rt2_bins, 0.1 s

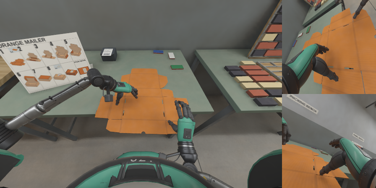R 324 -162 911, 88 9 -47, 48 -21 85, 96, tips 15 -12 123, 21 105 124, 4 106 126, -13 107 122, -28 104 102. L 415 81 892, -2 2 -100, -45 89 3, 96, tips 15 12 123, 21 -106 124, 4 -107 125, -13 -107 122, -28 -104 102. Base. Head 0 48. Camera 111 0 1340, 61 0 -79, 0 -100 0

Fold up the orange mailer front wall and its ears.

0 115 136 129 130 118 148 0 128 128 128 128 128 128 128 128 128 128 128 128 128 128 128 128 121 126 127 127 114 0 128 128 128 128 128 128 128 128 128 128 128 128 128 128 128 128 128 128 128 128
